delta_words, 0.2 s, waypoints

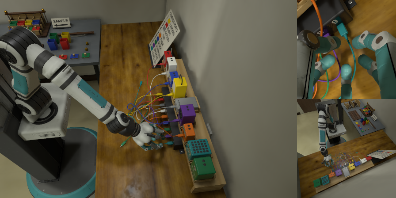R 50 836 425, 65 76 9, -75 65 -10, 38, tips 0 -27 146, 26 -9 146, 16 22 146, -16 22 146, -26 -9 146. Base. Camera 906, 1 78 63, 100 -1 0

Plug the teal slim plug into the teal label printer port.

R left 11 up 18 away 9 tipaway 3 cw 5 tipright 1 open 13t500493500i506498500m504506500r496506500l494498500 B500500500
